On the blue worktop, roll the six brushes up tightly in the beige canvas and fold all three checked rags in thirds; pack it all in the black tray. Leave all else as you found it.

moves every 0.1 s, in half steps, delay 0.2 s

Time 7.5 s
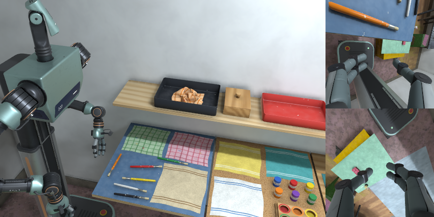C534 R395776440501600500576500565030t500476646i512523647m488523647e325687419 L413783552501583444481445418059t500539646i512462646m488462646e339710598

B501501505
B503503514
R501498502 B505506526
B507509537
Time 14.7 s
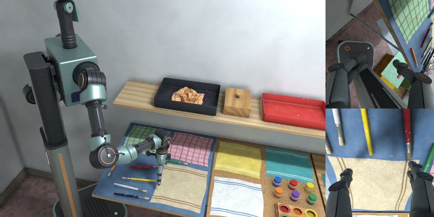C534 R502782518500600500517500599126t500426646i512573647m488573647e441710470 L410783610539583460542445428059t500539646i512462646m488462646e324710593

R482498501500498500500i500490499m500489499
R479498500t500509499i500490499m500489499
R478498499500498500500t500507500i500489500m500488500
R476498498t500506500i500488500m500487500
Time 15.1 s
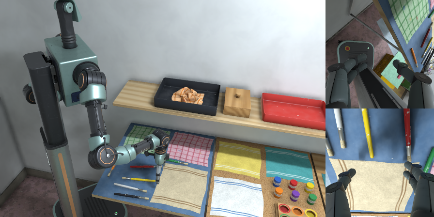C534 R499782518500600500516500599106t500437645i512561647m488560646e439708468 L410783610539583460542445428059t500539646i512462646m488462646e324711593

R476500498500498500500t500506500i500488500m500487500
R477500500t500507500i500488497m500487495
R477498500500498500500t500507500i500488492m500487490
R477498500t500508500i500487486m500487485
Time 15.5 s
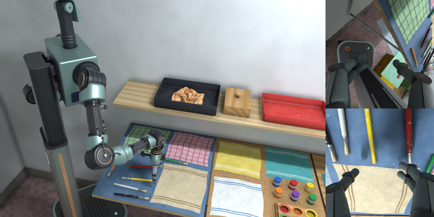C534 R494783517500600500515500599083t500445646i512547646m488544645e437706465 L410783610539583460542445428059t500539646i512462646m488462646e324711593

R477500500500498500500t500509498i500488487m500489489
R477498500t500510494i500489491m500490493
R477498500500498500500t500510491i500489497m500490498
R476500498t500511487i500490499m500494499
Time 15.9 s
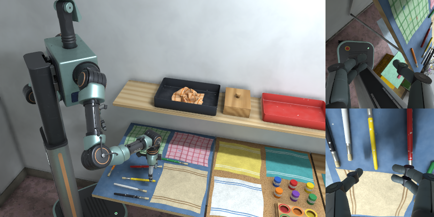C534 R489782517500600500513500599056t500456644i512530632m488529631e434704463 L410783610539583460542445428059t500539646i512462646m488462646e324711593

R476500498500498500500t500511489i500495500m500495500
R477500500t500509493i500495500m500495500
R478502501500498500500t500507497m500496500
R475504501t500506499
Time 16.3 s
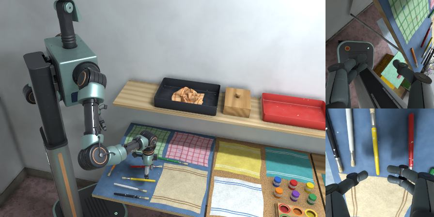C534 R484783516501600500512500599035t500470630i512522631m488522631e432702461 L410783610539583460542445428059t500539646i512462646m488462646e324711593

R477506500500498500500t500506500
R477506500t500503500
R477504500500498500500t500504499i500498499m500498499
R477504500t500501500i500499500m500500501
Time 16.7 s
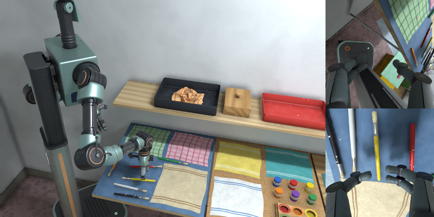C534 R479784516500600500511500599026t500476629i512519631m488519630e428701460 L410783610539583460542445428059t500539646i512462646m488462646e324711593

R479508500t500502499i500498499m500498499
R484512500t500502500i500501500m500501500
R487514501i500501500
R489512502t500501501
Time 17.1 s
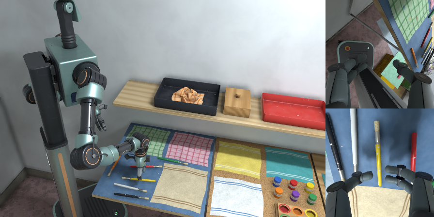C534 R475786516500600500510499599022t500479629i512518630m488518630e424701460 L410783610539583460542445428059t500539646i512462646m488462646e324711593

R489510502
R492508502
R494506501
hold
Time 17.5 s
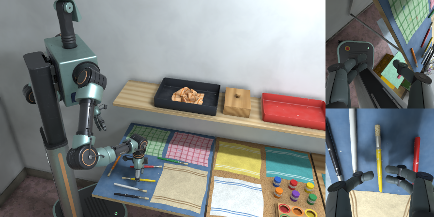C534 R473789516500600500510500599022t500479630i512519630m488519630e421704462 L410783610539583460542445428059t500539646i512462646m488462646e324710593

R498500501
hold
hold
R501510502
R501522502
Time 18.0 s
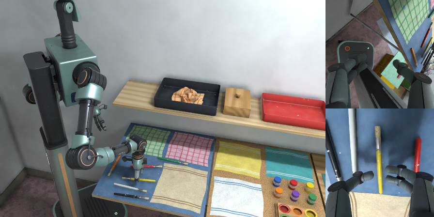C534 R472789516500600500510500599023t500479630i512519630m488519630e420704462 L410783610539583460542445428059t500539646i512462646m488462646e324710593

R501526502
R499526503
R499522503
R501516502
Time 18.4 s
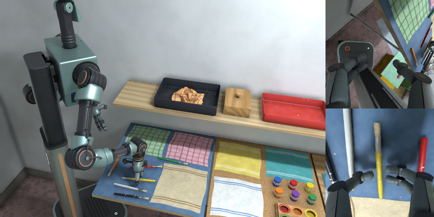C534 R472795516500600500510500599023t500479630i512519630m488519630e417708467 L410783610539583460542445428059t500539646i512462646m488462646e324710593

R501508502
hold
hold
hold
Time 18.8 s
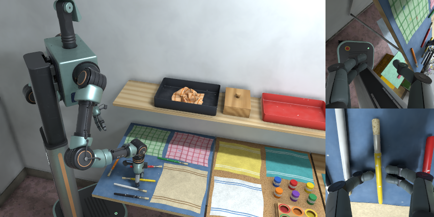C534 R473797516500600500510500599022t500480629i512519630m488519630e416710469 L410783610539583460542445428059t500539646i512462646m488462646e324710593

R500502500t500504500i500496500m500496500
Rt500505500i500495500
Rm500495500
Rt500503500i500495500m500495500
Rt500502500i500496500
Rt500502500i500496500m500496500
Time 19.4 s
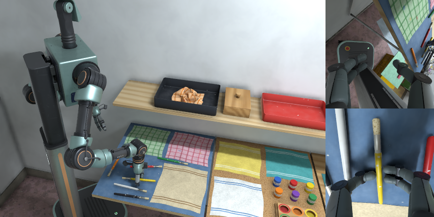C534 R473797516500600500510500599013t500484629i512514630m488514630e416710469 L410783610539583460542445428059t500539646i512462646m488462646e324710593

Rt500498500i500500501m500496500
Rt500500499i500499500m500499500
Rt500502499i500499499m500499499
Rm500500499
Rt500504499i500498499m500499499
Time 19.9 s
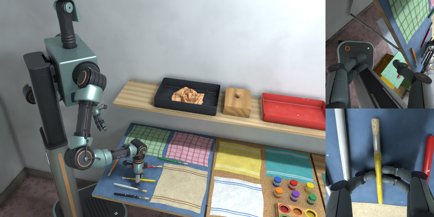C534 R473797516501600500510500599010t500485629i512512630m488512630e416710469 L410783610539583460542445428059t500539646i512462646m488462646e324711593

hold
Rm500498500
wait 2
R498494501
R498486501
R500480500
R500480500i500497500m500498499
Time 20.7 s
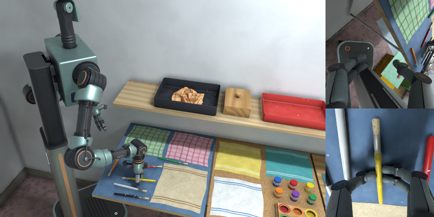C534 R472796516500600500510500599008t500486628i512511630m488512630e416709468 L410783610539583460542445428059t500539646i512462646m488462646e324711593

R498480501
R499482503m500498499
R499488503t500502499m500497499
Rt500503499
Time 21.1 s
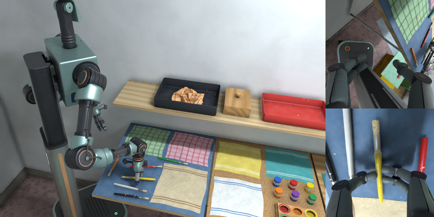C534 R472792516500600500510500599007t500487629i512510630m488511630e418706465 L410783610539583460542445428059t500539646i512462646m488462646e324710593

R500498500
Ri500497498
R503496501
R515486503
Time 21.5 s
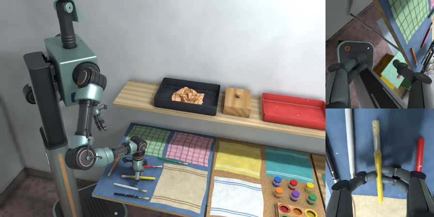C534 R472792516500600500510500599007t500487629i512510631m488510630e419706464 L410783610539583460542445428059t500539646i512462646m488462646e324710593

R533474504
R552476507498502501500
R570484508500504500500
R578492508500506500500
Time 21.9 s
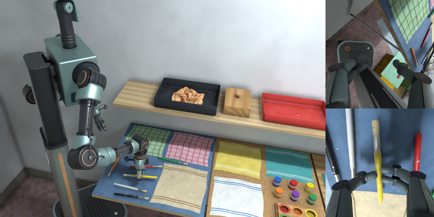C534 R477788517500600500510500599006t500487629i512510630m488510630e425706464 L410783610539583460542445428059t500539646i512462646m488462646e324710593

R586496508500508500500
R587498510500508500500
R587496510500506500500
R587496510499506498500
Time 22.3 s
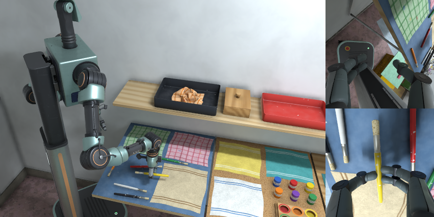C534 R495787518500600500515500599006t500487629i512510630m488510630e436712471 L410783610539583460542445428059t500539646i512462646m488462646e324710593

R585498511499506498500
R587496510499506498500
R584498509500506500500
R571510507500506500500
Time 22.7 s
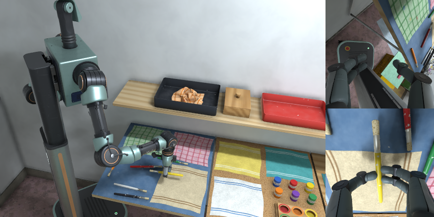C534 R514787520500600500520500598006t500487629i512510630m488510630e448717482 L410783610539583460542445428059t500539646i512462646m488462646e324710593

R560522504499504498500
R540532502
R522534499
R506528499
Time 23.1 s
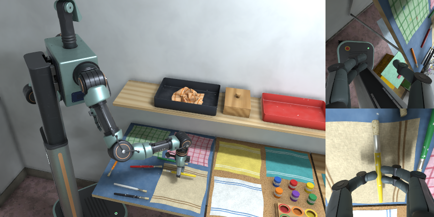C534 R529790521500600500523500597006t500487629i512510630m488510630e457720494 L410783610539583460542445428059t500539646i512462646m488462646e324710593

R500520500
R498510501
hold
hold
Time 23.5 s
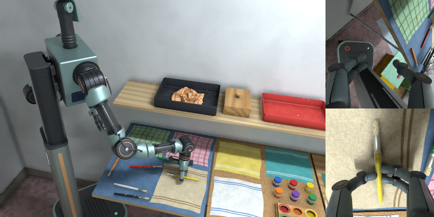C534 R531796521500600500523500597006t500487629i512510630m488510630e458720497 L410783610539583460542445428059t500539646i512462646m488462646e324710593

Rt500502499m500499500
Rt500501500i500499500
Rt500499500i500501500m500501500
Rt500498500i500502500m500502500
Rt500496500i500504500m500504500
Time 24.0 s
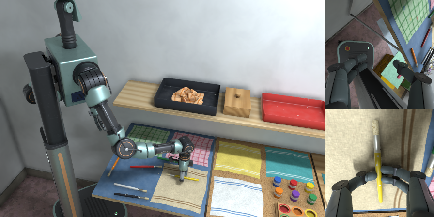C534 R531796521500600500523500597007t500486629i512510630m488510630e458720497 L410783610539583460542445428059t500539646i512462646m488462646e324710593

Rt500495500i500505500m500505500
Rt500495500i500507500m500507500
hold
hold
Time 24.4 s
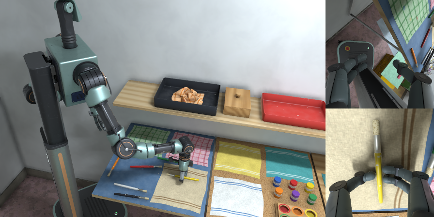C534 R531796521500600500523500597017t500481629i512515630m488515630e458720497 L410783610539583460542445428059t500539646i512462646m488462646e324711593

hold
R498496501t500499500i500502500m500502500
R498488501
R498480501
R497478499
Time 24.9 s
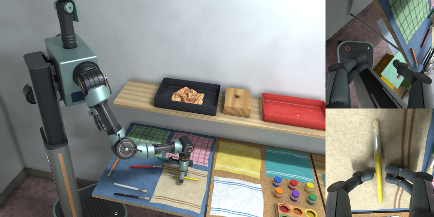C534 R531796521500600500523500597022t500479629i512519630m488519630e457720496 L410783610539583460542445428059t500539646i512462646m488462646e324710593

R497480499
R498486501
hold
hold
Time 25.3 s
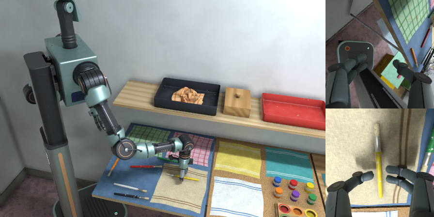C534 R531792521500600500523500597024t500479629i512520630m488520630e457720494 L410783610539583460542445428059t500539646i512462646m488462646e324710593

R485484506
R469472511
R452472516500498500500
R437478523500492500500
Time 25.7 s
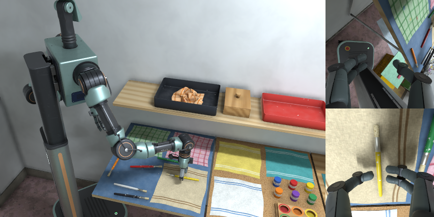C534 R529790522500600500523500597024t500479629i512520630m488520630e455720492 L410783610539583460542445428059t500539646i512462646m488462646e324710593

R424488528500488500500
R419496531500486500500
R417498532501486502500
R417498532501486502500
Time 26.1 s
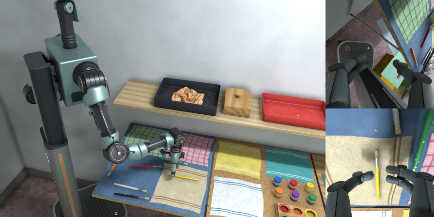C534 R515786527501600500517500599024t500479629i512520630m488520630e444721488 L410783610539583460542445428059t500539646i512462646m488462646e324711593

R419498531500486500500
R417500532500486500500
R424502528500486500500
R433504525500488500500
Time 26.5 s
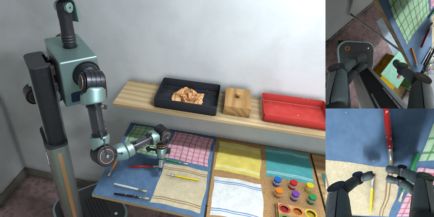C534 R497786534501600500506500600024t500479629i512520630m488520630e430724489 L410783610539583460542445428059t500539646i512462646m488462646e324711593

R445510520501490502500
R459516517
R472520512498498501500
R483518507
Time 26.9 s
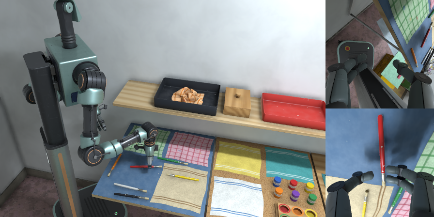C534 R484788539500600500498500600024t500479629i512520630m488520630e418726494 L410783610539583460542445428059t500539646i512462646m488462646e324711593

R492512502
hold
hold
hold
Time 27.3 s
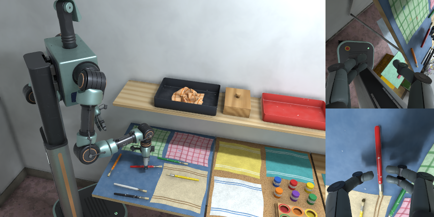C534 R481791540500600500498500600024t500479629i512520630m488520630e415727496 L410783610539583460542445428059t500539646i512462646m488462646e324710593

hold
R499506503m500499500
R499516503
R501520502
R501520502
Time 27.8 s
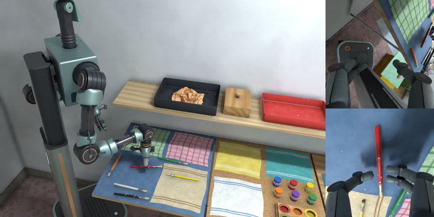C534 R481793540500600500498500600024t500479629i512520630m488520630e415727497 L410783610539583460542445428059t500539646i512462646m488462646e324710593

R498518501
R498514501
hold
hold
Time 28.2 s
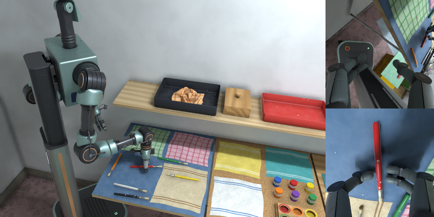C534 R481797540500600500498500600023t500479629i512520630m488519630e414728499 L410783610539583460542445428059t500539646i512462646m488462646e324710593

Rt500504501i500497501m500497501
Rt500505501i500496501m500496501
Ri500496500m500495500
Rt500504500i500495500m500495500
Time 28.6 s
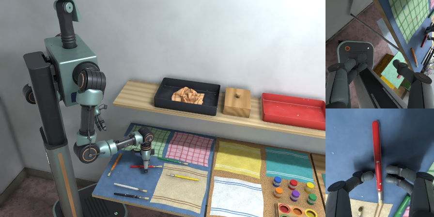C534 R481797540500600500498500600019t500482630i512518631m488517631e414728499 L410783610539583460542445428059t500539646i512462646m488462646e324710593

Rt500503500i500495500m500495500
Rt500503500i500495500m500495500
Rt500498500i500495500m500495500
Rt500500499i500500499m500500499
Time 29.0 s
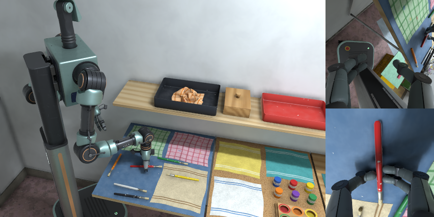C534 R481797540500600500498500600010t500485630i512513631m488512631e414728499 L410783610539583460542445428059t500539646i512462646m488462646e324710593

Rt500502498i500499499m500499499
Rt500504498
Ri500498500m500498500
hold
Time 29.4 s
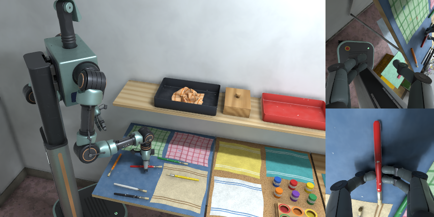C534 R481797540500600500498500600010t500485629i512512630m488511630e414728499 L410783610539583460542445428059t500539646i512462646m488462646e324711593

Rm500498499
Rt500503499i500498499
Rm500498499
hold
R500494500
R500486500
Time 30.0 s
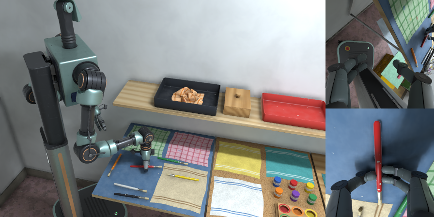C534 R481797540500600500498500600009t500485629i512512630m488511630e414728499 L410783610539583460542445428059t500539646i512462646m488462646e324710593

R500480500i500498499m500497499
R501480502i500498499
R498480501
R502478499
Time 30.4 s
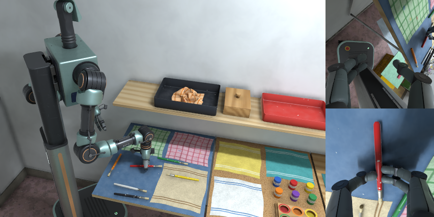C534 R481794540500600500498500600007t500487629i512511630m488510630e415727498 L410783610539583460542445428059t500539646i512462646m488462646e324711593

R515474494t500502499
R530472487
R550478478500506500500
R566486471500512500500
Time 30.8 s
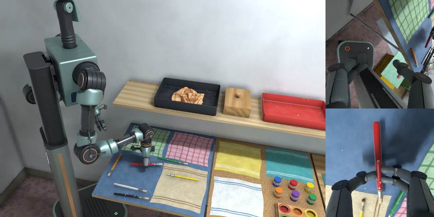C534 R483789539500600500498500600007t500487629i512511630m488510630e419727494 L410783610539583460542445428059t500539646i512462646m488462646e324710593

R578492467500514500500
R581494465500514500500
R578496464502512499500
R578496464502512499500
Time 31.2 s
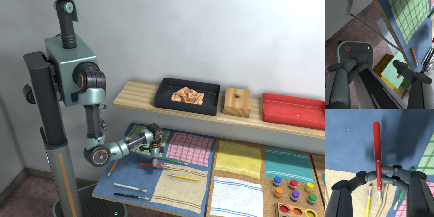C534 R498787533500600500506500600007t500487629i512511630m488510630e435723487 L410783610539583460542445428059t500539646i512462646m488462646e324710593

R580496463500514500500
R577498465500514500500
R573500467499512498500
R565504472499512498500
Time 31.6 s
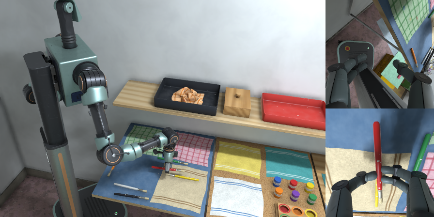C534 R515786524499600500516500599007t500487629i512511630m488510630e448719486 L410783610539583460542445428059t500539646i512462646m488462646e324710593

R551512480
R536520486
R519522493
R504518500
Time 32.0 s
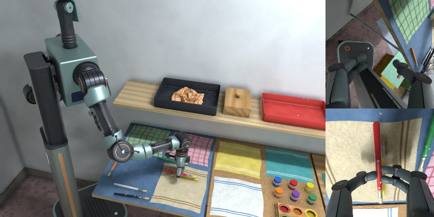C534 R529789519500600500523500597007t500487629i512511630m488510630e456718490 L410783610539583460542445428059t500539646i512462646m488462646e324710593

R500510500
hold
hold
hold
